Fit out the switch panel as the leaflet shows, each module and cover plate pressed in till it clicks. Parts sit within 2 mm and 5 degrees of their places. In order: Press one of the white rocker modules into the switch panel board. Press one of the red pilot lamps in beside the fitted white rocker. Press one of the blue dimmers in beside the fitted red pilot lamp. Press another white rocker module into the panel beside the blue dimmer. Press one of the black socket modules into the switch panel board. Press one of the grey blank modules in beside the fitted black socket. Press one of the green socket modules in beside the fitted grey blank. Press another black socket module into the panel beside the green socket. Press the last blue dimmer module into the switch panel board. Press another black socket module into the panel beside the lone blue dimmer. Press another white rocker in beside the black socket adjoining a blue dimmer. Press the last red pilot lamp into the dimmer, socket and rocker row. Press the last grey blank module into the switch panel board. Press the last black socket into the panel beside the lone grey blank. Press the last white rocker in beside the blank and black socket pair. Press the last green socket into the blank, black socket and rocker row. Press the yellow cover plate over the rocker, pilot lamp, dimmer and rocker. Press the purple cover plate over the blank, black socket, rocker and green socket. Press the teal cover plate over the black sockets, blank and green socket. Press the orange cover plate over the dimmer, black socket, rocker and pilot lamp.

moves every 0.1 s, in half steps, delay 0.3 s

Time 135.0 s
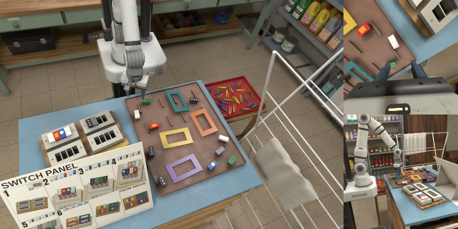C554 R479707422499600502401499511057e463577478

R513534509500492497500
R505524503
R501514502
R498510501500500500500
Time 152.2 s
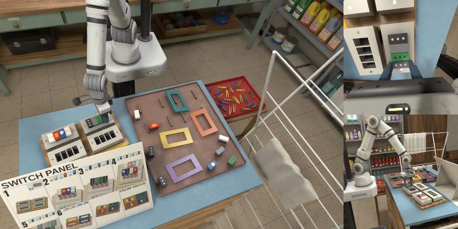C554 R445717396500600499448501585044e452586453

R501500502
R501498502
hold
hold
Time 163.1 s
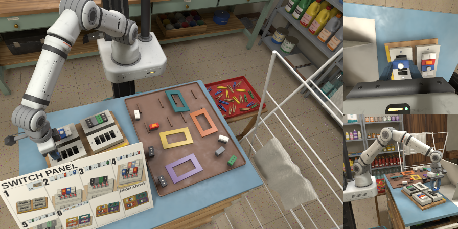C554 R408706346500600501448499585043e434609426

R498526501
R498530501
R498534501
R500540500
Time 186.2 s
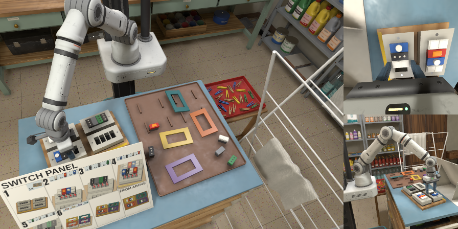C554 R418717352500600500447500585055e438607427

R507466505500496500500
R522450510500488500500
R544448520500478500500
R563458530500470500503
R573472535500466500500
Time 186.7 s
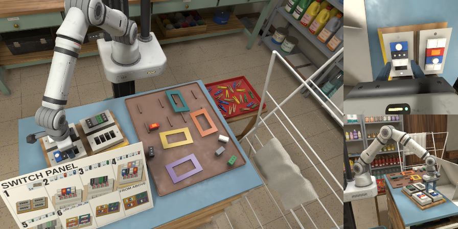C554 R418714353500600500447500585054e439605429

R577484537502464499500
R578494538502462499500
R578498538500462500500
R578500538500462500500
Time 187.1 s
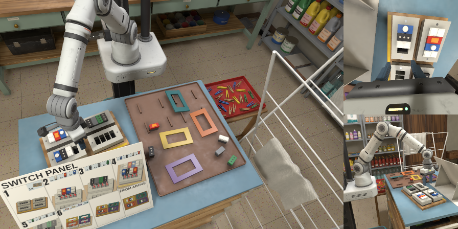C554 R430705358500600500431500572058e445597436

R578502538500462500500
R578504538502462499500
R578504538502462499500
R578504538500462500500
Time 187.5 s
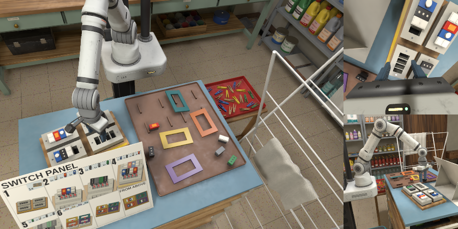C554 R447704366500600500414500550057e453592442

R578502538500462500500
R578502538502462499500
R577504537502462499500
R577504537499462498500
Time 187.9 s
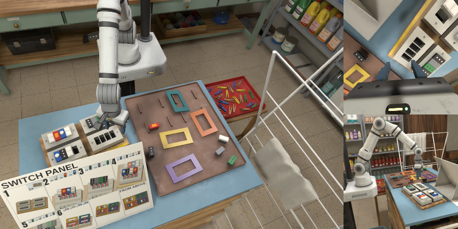C554 R463705374500600500403499524057e460589447

R578506538499464498500
R578508538500464500500
R575516535502464499500
R570526532502466499500
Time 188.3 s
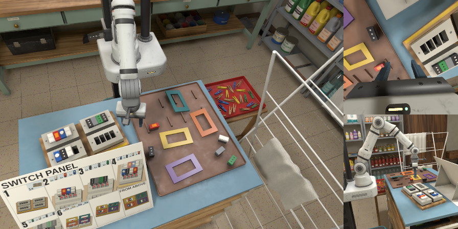C554 R480706382500600500400500496057e467587452

R553532528500472500500
R534536518500482500500
R516534510
R505526503
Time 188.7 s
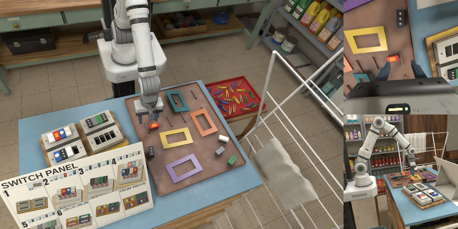C554 R494709389500600500404500473057e473587453

R501514502499500498500
R500508500
R500506500
R499506498
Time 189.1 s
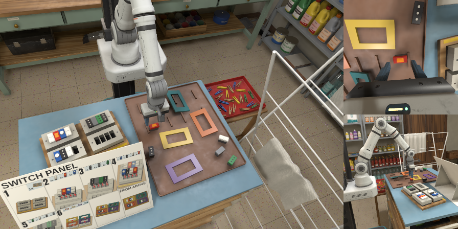C554 R501716392499600500407500463057e477589451

hold
R500500500
hold
hold
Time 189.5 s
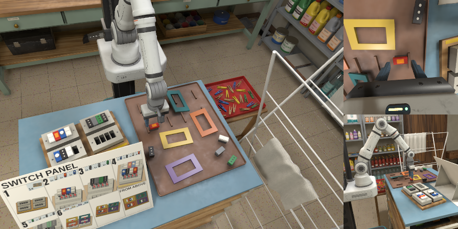C554 R501718392500600500407500463057e477590450

hold
R503512500
R503524500503498500500
R503526500
R500518500
R498508501
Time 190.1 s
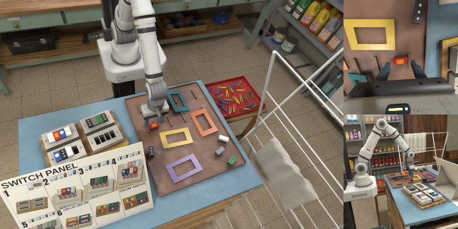C554 R501718392500600500407500463057e478590449

hold
hold
hold
R500500500500500500477
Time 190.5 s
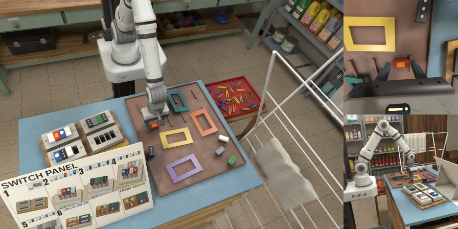C554 R501723392500600501408500462057e479592446

hold
hold
hold
hold
hold
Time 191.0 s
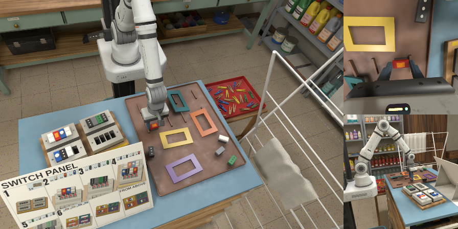C554 R501723392500600501408500462049e479592446

R500486500
R497466500
R489440496500506500500
R478420490500512500500
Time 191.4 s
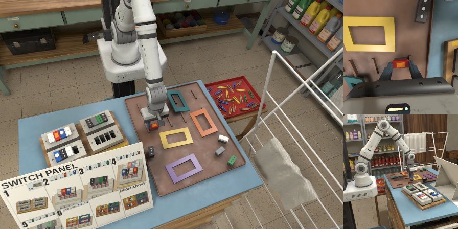C554 R501723392500600501408500462043e479592446

R462416480500520500500
R442426473500530500500
R430446468500536500500
R425464465500538500500
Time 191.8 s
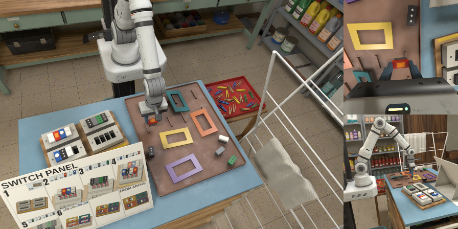C554 R499712391500600501406500466043e475588452

R423482463500538503500
R423492463500540503500
R425498465501540502500
R425500465500540500500
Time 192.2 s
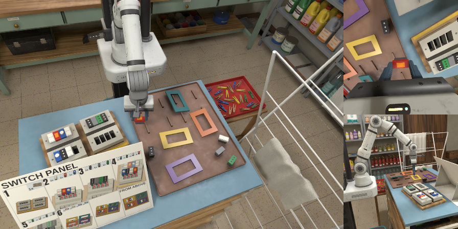C554 R483699384501600501400501493043e467584456

R425500465498538501500
R425502465498538501500
R425502465500538500500
R423500463500540500500
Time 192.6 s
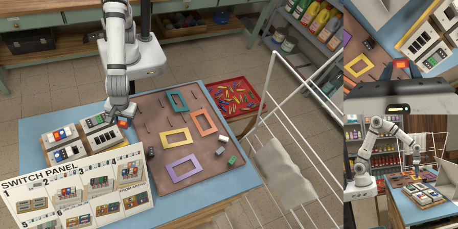C554 R467699376500600501403500522043e462586452

R423500463501540502500
R425500465500538503500
R425502465498538501500
R425502465498540501500
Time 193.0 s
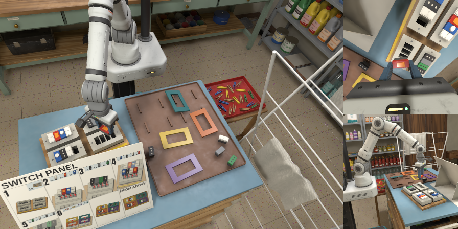C554 R451699369501600501413500549043e455589447

R427504465500538500500
R430508465500536500500
R440514470498530501500
R453518480498522501500
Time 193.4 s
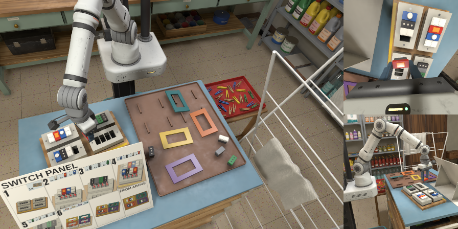C554 R435699361500600501431499572043e449593441

R474520488500514500500
R489516496
R497512500498502501500
R500510500
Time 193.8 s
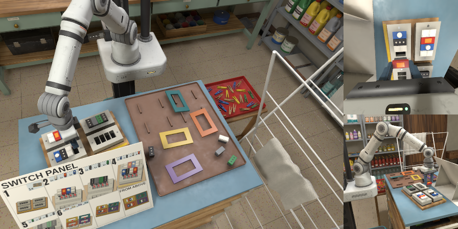C554 R423702356500600501446500584043e442598435

R502506499
R500504500
R501502502
hold
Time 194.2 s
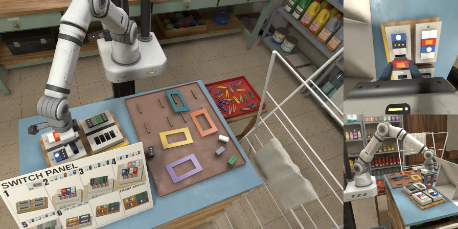C554 R423705355500600500448500585043e442600434

R500500500
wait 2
R500512500502500499500
R499524498
R499530498
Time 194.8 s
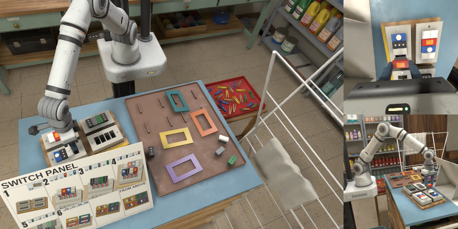C554 R423706355500600500448500585043e442600434

R498528501
R500530503
R500536500
R500542500
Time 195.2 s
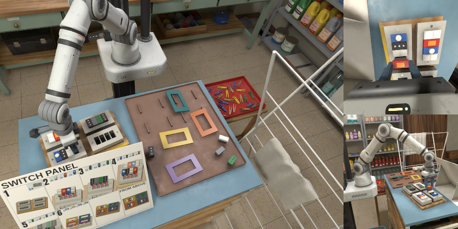C554 R422710355501600501448499585043e441602432

R500542503
R500536503
hold
hold
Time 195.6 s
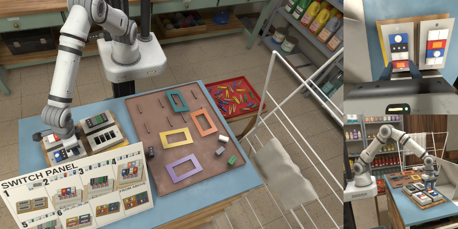C554 R422716355500600501448500585043e440605429

R500512503
R501500502
R501498502
hold
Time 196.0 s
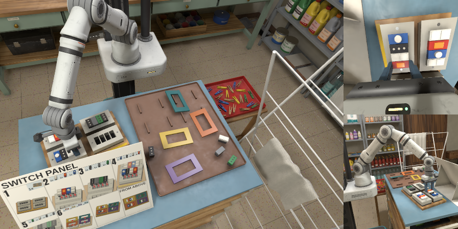C554 R422717355500600500448500585043e440605428

R501496502
hold
R501496502500500500511
hold
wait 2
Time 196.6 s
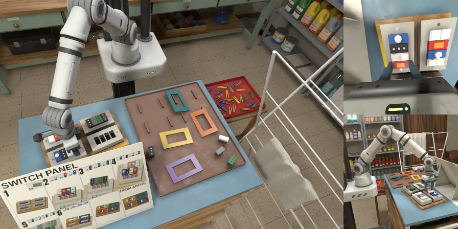C554 R422717355500600501448500585043e440605429

R500496500
R504476502
R514452504500496500500
R541440507500486500500
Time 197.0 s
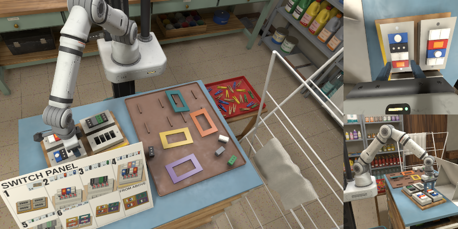C554 R423717355500600500448500585054e440605429

R569442512500476500503
R592454515500468500500
R605470520502464499500
R611486521502462499500
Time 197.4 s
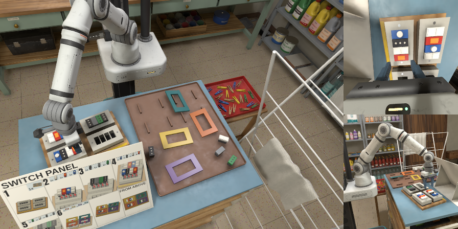C554 R426709356500600500444500583054e443600433

R612496519500462500500
R612500519500464500500
R611502518500464500500
R611502515502464499500
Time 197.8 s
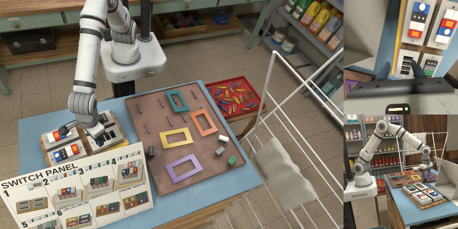C554 R448702360500600501425500566057e453595439

R614502513500466497500
R614504510499466498500
R613504505500464500500
R613502503500464500500
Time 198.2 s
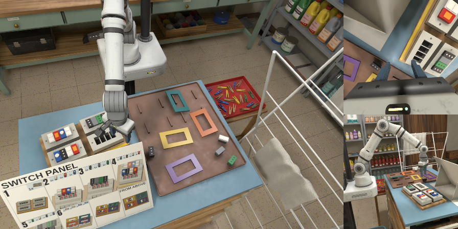C554 R468702363499600501412499547057e463593441

R613504500500464497500
R612504498500464497500
R614504497499464498500
R614504497500464500500
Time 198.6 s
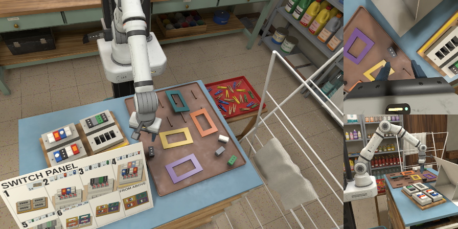C554 R496703365499600501402499519057e474595441

R615504498500464500500
R614504497499464498500
R613504500499466498500
R613504500499466498500
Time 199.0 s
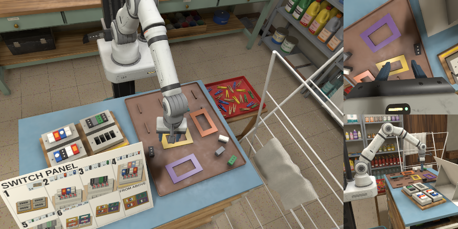C554 R520704364499600501400500492057e486600438

R613506500500464500500
R613512500502464499500
R612520501500464497500
R603528500499466498500
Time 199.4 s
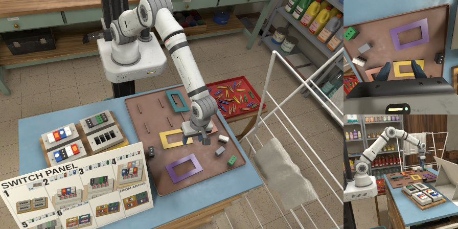C554 R544704364500600500406500467057e498608436

R588534501499470498500
R561538500500480500500
R534536500500488500500
R513528500
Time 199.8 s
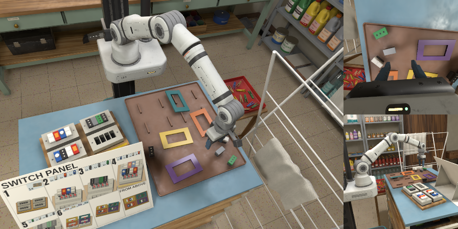C554 R567708364500600500417500444057e511622433

R504518502
R501512502
R500508500
hold
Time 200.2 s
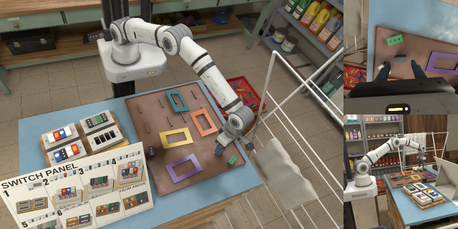C554 R576716364499600500424500435057e517632431

R498502501
R500502500
hold
hold
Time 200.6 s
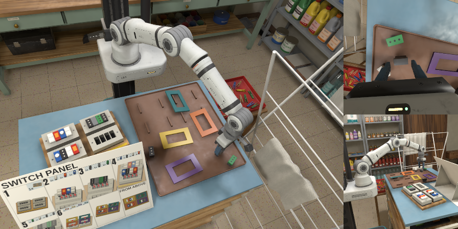C554 R576718364499600500424500435057e518632431

hold
R498512501
R498524501
R500526500
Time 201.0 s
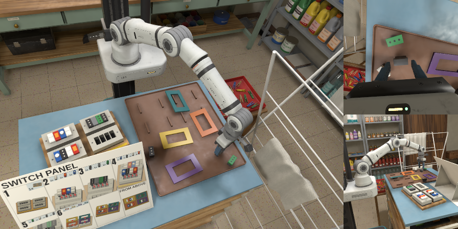C554 R576718364500600500424500435057e518633431

R500518500
R500510500
hold
hold
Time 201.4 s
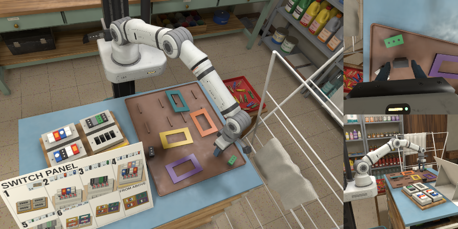C554 R576722364500600500424500435057e518634430

hold
hold
R498498501499500498477
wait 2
R500502500
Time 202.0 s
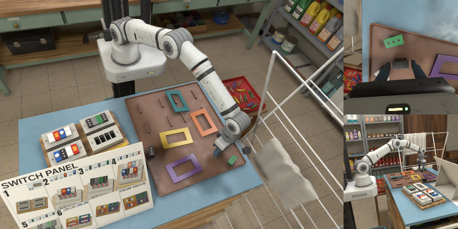C554 R576723364500600500424500435057e518635430

hold
hold
R500498500
R500480500
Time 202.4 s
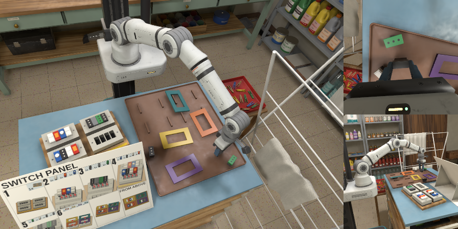C554 R576723364500600500424500435043e518634430

R496456501500498500500
R483430502500494500500
R469416503500490500500
R446418505501482502500
R424430507501474502500
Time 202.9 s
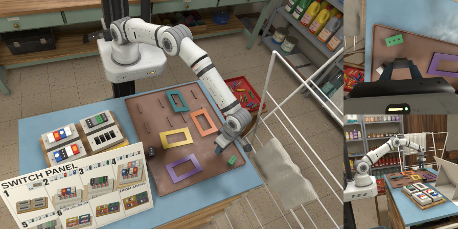C554 R576717364500600500424500435043e517632431

R406450510501468502500
R396468511500466500500
R391484512500464500500
R389494512501464502500
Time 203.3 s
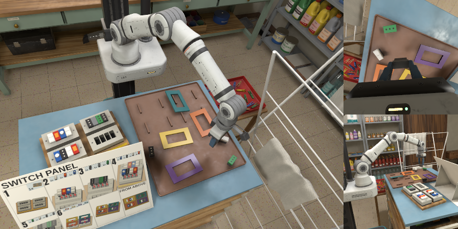C554 R563701365500600500435500424043e509618435

R389500512501462502500
R390500510501462502500
R390500510500464500500
R390500510500464500500
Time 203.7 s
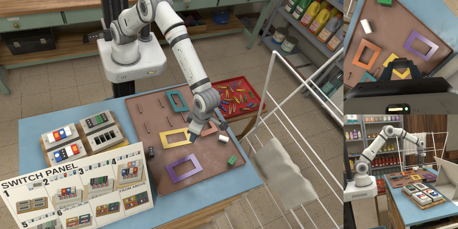C554 R540699368500600500457500410043e496604439

R389500512498462501500
R389500512500462503500
R391500512501464502500
R391500512501464502500
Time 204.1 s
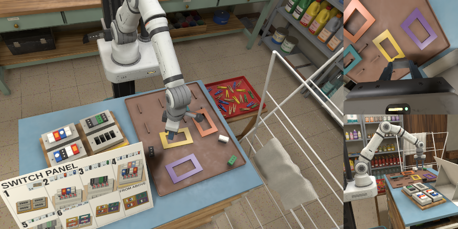C554 R517699370501600501484501401043e484596443

R390500510500462500500
R390500510500462500500
R390500510500462500500
R391502512500464503500
